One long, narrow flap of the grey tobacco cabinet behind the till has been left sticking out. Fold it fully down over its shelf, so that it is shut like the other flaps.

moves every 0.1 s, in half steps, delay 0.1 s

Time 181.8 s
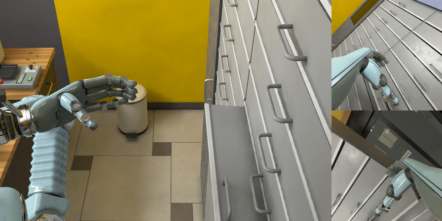C540 R517651313524496597597507476108t516523626i525655627m507655627r489656622l472656603e472713236 L471635418586499450450502414108t516477626i525345627m507345627r489344622l472344603e423681466

hold
L507504506506502502500
L518512516513502506500
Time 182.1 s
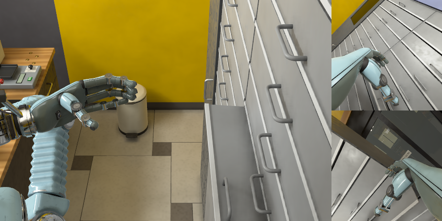C540 R517651313524496597597507476108t516523626i525655627m507655627r489656622l472656603e472713236 L471635418586499450450503414108t516477626i525345627m507345627r489344622l472344603e423681466

L532522526521504508500
L541532532528506510500
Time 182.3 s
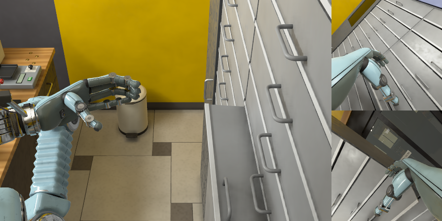C540 R517651313524496597597507476108t516523626i525655627m507655627r489656622l472656603e472713236 L473637420586503449449506414108t516477626i525345627m507345627r489344622l472344603e426683467

L546536536532506511500e556566514
L548538537532506511500e536572512
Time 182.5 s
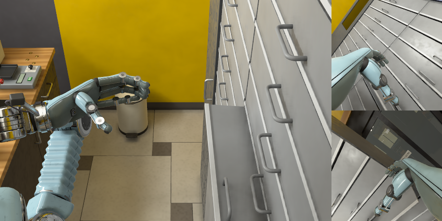C540 R517651313524496597597507476108t516523626i525655627m507655627r489656622l472656603e472713236 L479642424584514447446515417108t516477626i525345627m507345627r489344622l472344603e433689469

L544538536532504511500e519572512
L542540535532504511500e508570509
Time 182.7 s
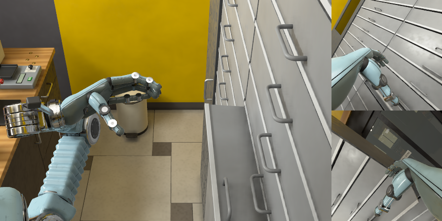C540 R518651313524496597597507476108t516523626i525655627m507655627r489656622l472656603e472713236 L484646428582525448443523421108t516477626i525345627m507345627r489344622l472344603e438697470

L544542536532504511500e498572508
L544544534532506511500e486566506
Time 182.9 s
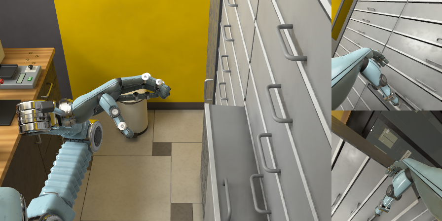C540 R517651313524496597597507476108t516523626i525655627m507655627r489656622l472656603e472713236 L489651432579535450440530426108t516477626i525345627m507345627r489344622l472344603e439705471

L544544534532506513500e476558504
L543542533532504511500e484550499
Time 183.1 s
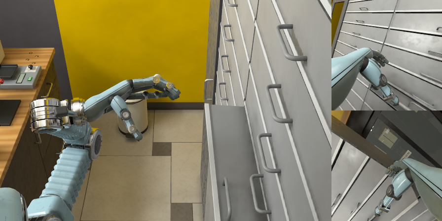C540 R518651313524496597597507476108t516523626i525655627m507655627r489656622l472656603e472713236 L494657436576545453437536431108t516477626i525345627m507345627r489344622l472344603e438713472

L539542530532504511500e494550498
L540544526532506511500
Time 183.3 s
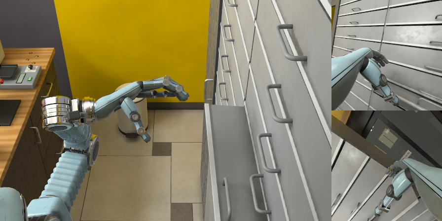C540 R517651313524496597597507476108t516523626i525655627m507655627r489656622l472656603e472713236 L498662440573553458434541437108t516477626i525345627m507345627r489344622l472344603e436719472

L538544526532506511500
L537544523532506511500
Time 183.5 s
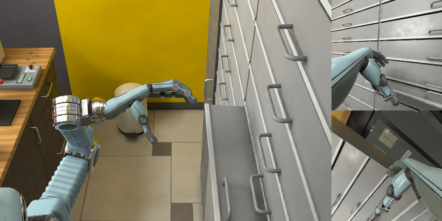C540 R517651313524496597597507476108t516523626i525655627m507655627r489656622l472656603e472713236 L503667443570562463430546445108t516477626i525345627m507345627r489344622l472344603e435724471

L535542523532504511500
L532542520532504511500
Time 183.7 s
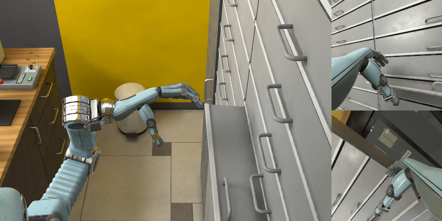C540 R518651313524496597597507476108t516523626i525655627m507655627r489656622l472656603e472713236 L507672446566569470427549452108t516477626i525345627m507345627r489344622l472344603e435728471

L529542517532506511500
L527540514532506511500
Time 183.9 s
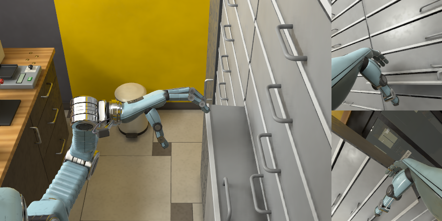C540 R517651313524496597597507476108t516523626i525655627m507655627r489656622l472656603e472713236 L510677449562575478424551460108t516477626i525345627m507345627r489344622l472344603e434731470

L524538511532506511500
L523536509532506511500
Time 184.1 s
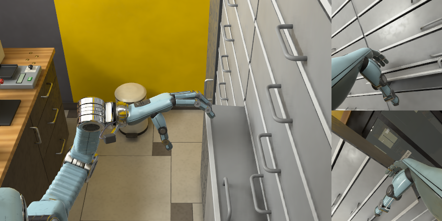C540 R518651313524496597597507476108t516523626i525655627m507655627r489656622l472656603e472713236 L513682451558580486421552469108t516477626i525345627m507345627r489344622l472344603e433733470

L517532505530504511500
L514528502526504510500
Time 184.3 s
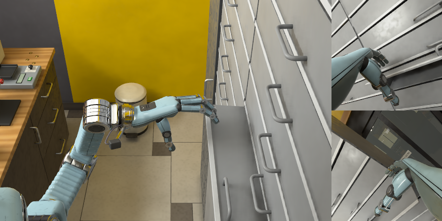C540 R517651313524496597597507476108t516523626i525655627m507655627r489656622l472656603e472713236 L515686452554584495418552477108t516477626i525345627m507345627r489344622l472344603e432734470

L508522500523504509500
L504516499517504507500
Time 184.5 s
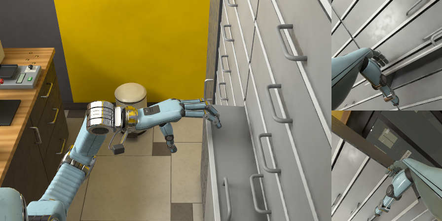C540 R517651313524496597597507476108t516523626i525655627m507655627r489656622l472656603e472713236 L516689452551586502415551483108t516477626i525345627m507345627r489344622l472344603e431734470

L502508499510502503500
hold
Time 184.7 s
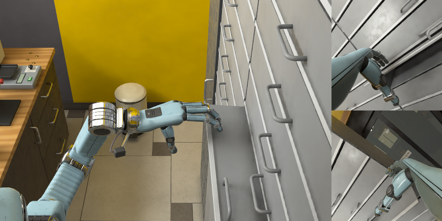C540 R517651313524496597597507476108t516523626i525655627m507655627r489656622l472656603e472713236 L517691453549587507414550487108t516477626i525345627m507345627r489344622l472344603e430734470

hold
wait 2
L498516501
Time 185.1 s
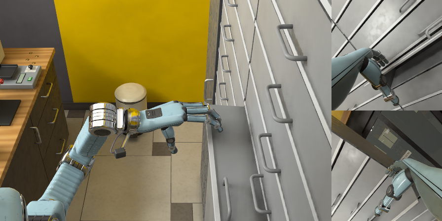C540 R517651313524496597597507476108t516523626i525655627m507655627r489656622l472656603e472713236 L517691453549587507414550487108t516477626i525345627m507345627r489344622l472344603e430734470

L496534501
L498554501501500496500
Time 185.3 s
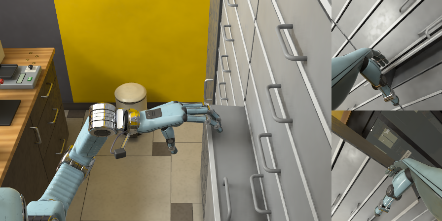C540 R517651313524496597597507476108t516523626i525655627m507655627r489656622l472656603e472713236 L517692453549587507414550487108t516477626i525345627m507345627r489344622l472344603e430735470

L499570502503500490500
L510576501502500486500
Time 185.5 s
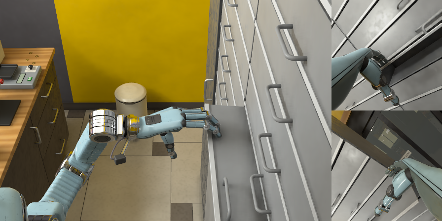C540 R517651313524496597597507476108t516523626i525655627m507655627r489656622l472656603e472713236 L516698453551586507415551488108t516477626i525345627m507345627r489344622l472344603e428742468

L521576500502500486500
L534572499501500488500
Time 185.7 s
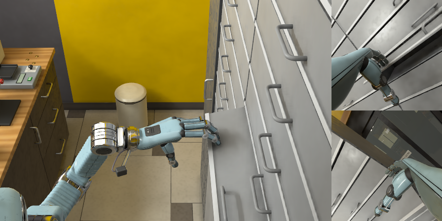C540 R517651313524496597597507476108t516523626i525655627m507655627r489656622l472656603e472713236 L517706453556583508418556488108t516477626i525344627m507344627r489344622l472344603e425753462

L544566500501500488500
L554558501502500486500
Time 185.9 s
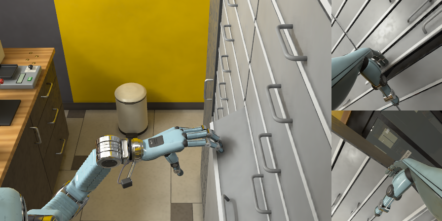C540 R517651313524496597597507476108t516523626i525655627m507655627r489656622l472656603e472713236 L521714453560579509421561488108t516477626i525344627m507344627r489344622l472344603e423762456

L560550501502500486500i500502501
L556536500501500490500
